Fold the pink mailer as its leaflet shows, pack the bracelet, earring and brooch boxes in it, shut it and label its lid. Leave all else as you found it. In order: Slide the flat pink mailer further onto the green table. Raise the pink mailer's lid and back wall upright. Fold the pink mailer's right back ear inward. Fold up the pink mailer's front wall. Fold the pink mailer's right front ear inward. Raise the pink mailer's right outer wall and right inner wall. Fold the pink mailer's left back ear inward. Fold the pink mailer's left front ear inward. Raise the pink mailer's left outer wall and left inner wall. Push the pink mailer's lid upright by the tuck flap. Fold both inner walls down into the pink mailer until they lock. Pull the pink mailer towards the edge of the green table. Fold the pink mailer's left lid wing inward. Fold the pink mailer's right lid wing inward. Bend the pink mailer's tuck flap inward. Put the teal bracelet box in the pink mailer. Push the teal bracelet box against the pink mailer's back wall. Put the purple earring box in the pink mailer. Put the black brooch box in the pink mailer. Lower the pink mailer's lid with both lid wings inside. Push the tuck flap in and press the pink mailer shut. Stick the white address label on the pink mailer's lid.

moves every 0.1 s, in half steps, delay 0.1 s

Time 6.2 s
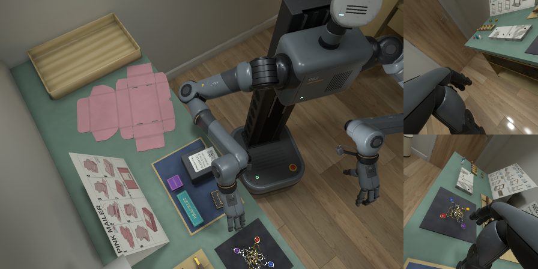C563 R524782320500600500527501404096t517487622i529606623m506607625r482607621e487750426 L632769338501600501473499596096t517513622i529394623m506393625r482393621e708735399

B432498505
B430498503
B429499501
B429499500
B429499500
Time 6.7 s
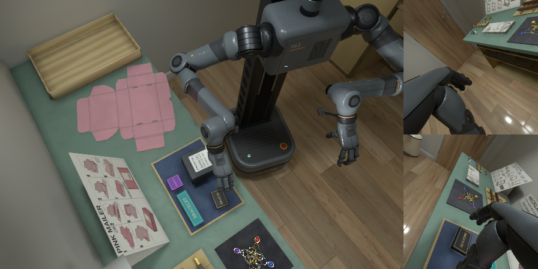C563 R515782356500600500528500404096t517487622i529606623m506607625r482607621e477750462 L623769376501600501472499596096t517513622i529394623m506393625r482393621e698735438

B429499501
B429499500
B431499500
L500500500 B433499499
B436499499
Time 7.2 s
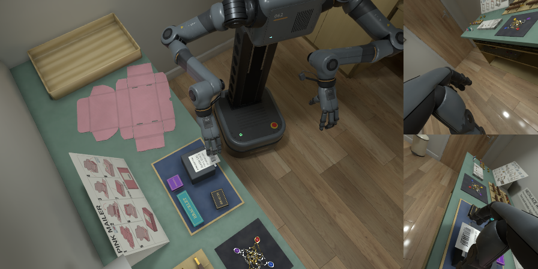C563 R505782393500600500528500404096t517487622i529606623m506607625r482607621e466750498 L613769413501600501471500596096t517513622i529394623m506393625r482393621e687735476

B439499499
B443499499
B447499499
B452500498
B456500498
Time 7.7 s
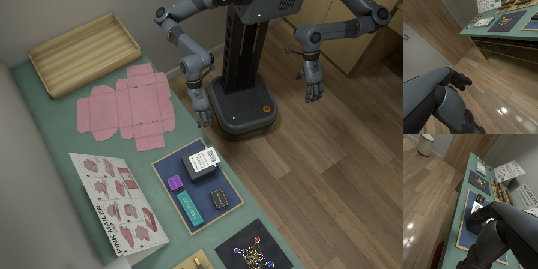C563 R496782423500600500529500404096t517487622i529606623m506607625r482607621e457750528 L604769443501600501471500596096t517513622i529394623m506393625r482393621e679735506

B461500499
B467500501
B474500501
B480500501
B485500500
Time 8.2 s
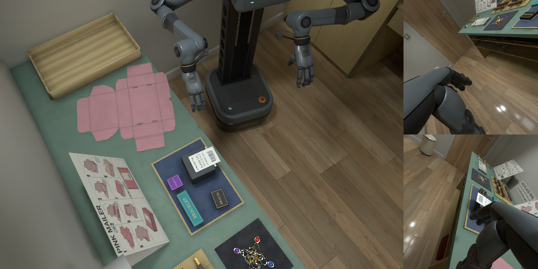C563 R491782439500600500529500404096t517487622i529606623m506607625r482607621e452750544 L599769460501600500471500596096t517513622i529394623m506393625r482393621e674735522

B491500500
hold
B502500496
B505500488
B507499478
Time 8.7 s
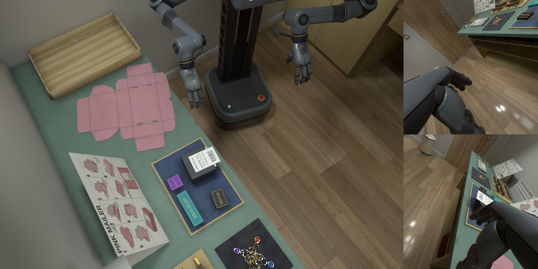C563 R489782442500600500527500404096t517487622i529606623m506607625r482607621e451750547 L597769460501600501473500596096t517513622i529394623m506393625r482393621e672735521

R497500501 B509499470
L497500501 B511499463
B513499457
L498500499 B515499451
B517499445
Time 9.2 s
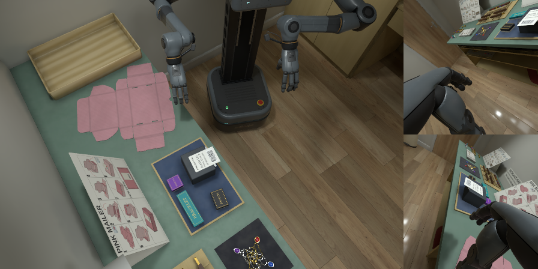C563 R470782448500600500512500401096t517487622i529606623m506607625r482607621e450750559 L580769450501600501488500599096t517513622i529394623m506393625r482393621e664735498

R497500501 L498500499 B519499439
B520498434
B521498429
B522498427
B523498425
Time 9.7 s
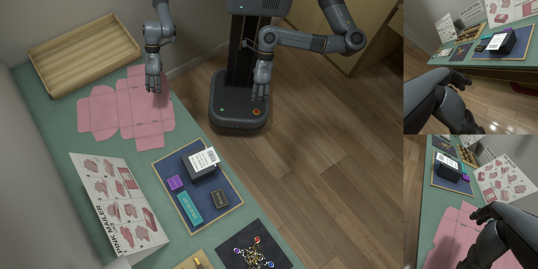C563 R442782466500600500485500401096t517487622i529606623m506607625r482607621e452750578 L548769438501600500515499599096t517513622i529394623m506393625r482393621e642735463

B523498422
B524498420
B524498420
B523498421
L499500502 B523498422
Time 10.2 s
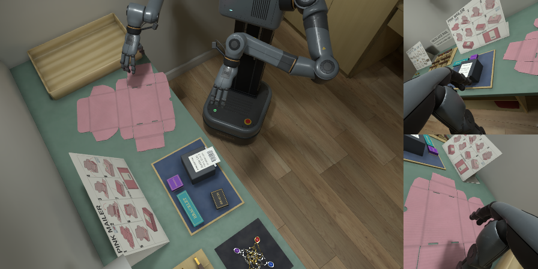C563 R417782494500600500455500410096t517487622i529606623m506607625r482607621e460750598 L509769435501600500544499590096t517513622i529394623m506393625r482393621e606735430

B523498423
B522498426
B520498430
B519498435
R502500501 B518498439
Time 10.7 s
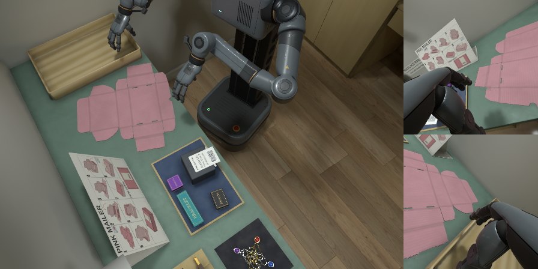C563 R402782526500600500432500426096t517487622i529606623m506607625r482607621e473750613 L475769444501600500568499574096t517513622i529394623m506393625r482393621e566735411

B516498445
L501500498 B514498451
B513498458
B511499464
R501498498 B508499472
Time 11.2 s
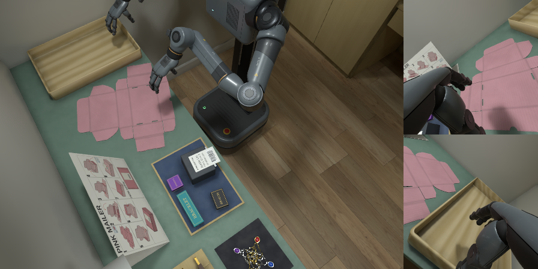C563 R398782548500600500420500440096t517487622i529606623m506607625r482607621e483750621 L454769454501600500580499560096t517513622i529394623m506393625r482393621e539735406

B505499479
R501498498 L503498499 B503499485
R501500498 L504498498
R501500498
hold
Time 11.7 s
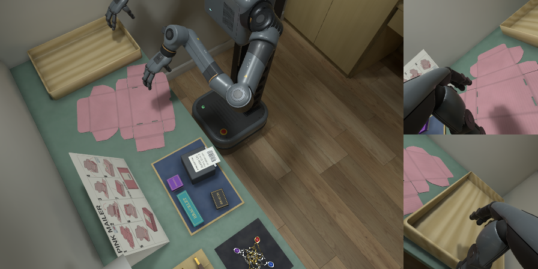C563 R398782553500600500418500443096t517487622i529606623m506607625r482607621e485750623 L450769456501600500582499557096t517513622i529394623m506393625r482393621e533735405

hold
hold
hold
hold
hold
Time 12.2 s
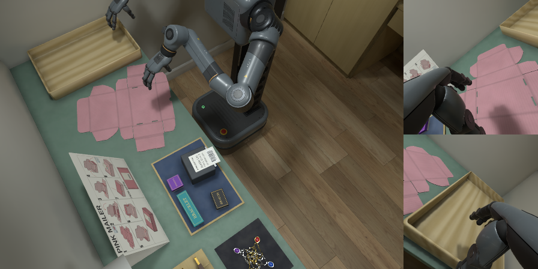C563 R398782553500600500417500443096t517487622i529606623m506607625r482607621e486750623 L450769456501600500582499557096t517513622i529394623m506393625r482393621e532735405

B500500500
L495500497
L482502487499504497500e498506503
L466504471499510495500e498514508
L452510455498514492500e497522510
L442512438499516490500e495526513
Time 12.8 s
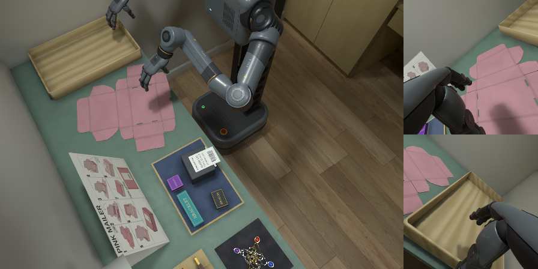C563 R398782553500600500417500444096t517487622i529606623m506607625r482607621e486750623 L445770452504600499585497552096t517513622i529394623m506393625r482393621e532738406

L437516421501518491500e497530517
L440524409503520490500e498534520
L447534397503522490500e497536521
L458542390504522493500e499536521
L472552390505520496500e504536521
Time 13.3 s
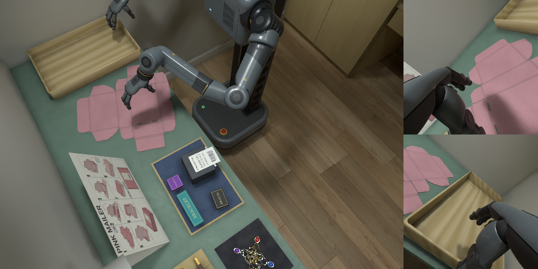C563 R398782553500600500417500444096t517487622i529606623m506607625r482607621e486750623 L429777428514599500593487535096t517513622i529394623m506393625r482393621e530747412

L486558397505516499500e504534521
L497558410505514499500e505528519
L505554429504512500500e504522516
L506544450503508499500e505516512
L506526471500504500500e503510506
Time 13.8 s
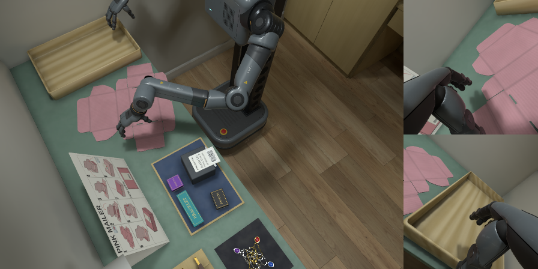C563 R398782553500600500418500443096t517487622i529606623m506607625r482607621e486750623 L427792404517598503596482520096t517513622i529394623m506393625r482393621e531753416

L503510490
hold
L500498500
hold
hold
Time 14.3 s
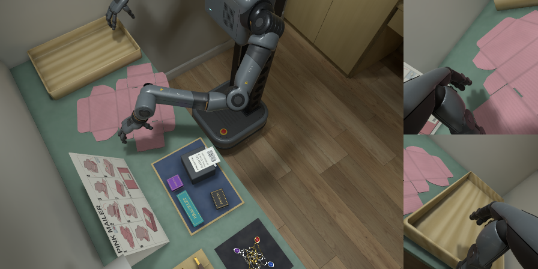C563 R398782553500600500418500443096t517487622i529606623m506607625r482607621e486750623 L428794402517598503597483519096t517513622i529394623m506393625r482393621e531754417

R501500494
R502502480498500496500
R506502459495500492500
R509504438493500491500
R514504420493502489500e451504481
R520502407495502485500e440498476
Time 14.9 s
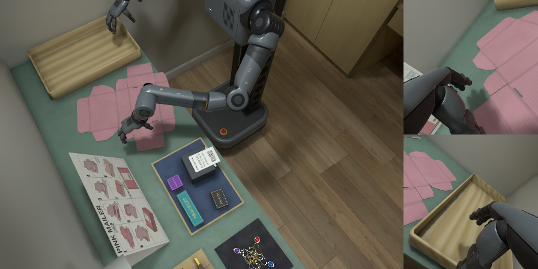C563 R399783542506600497417503444096t517487622i529606623m506607625r482607621e478752619 L427794402517598503597483519096t517513622i529394623m506393625r482393621e531754417

R524500400496504484500e432496469
R528500401497506485500e428492465
R531502404499508486500e426484464
R530500413503510488500e427478462
R529498427508512491500e430470461
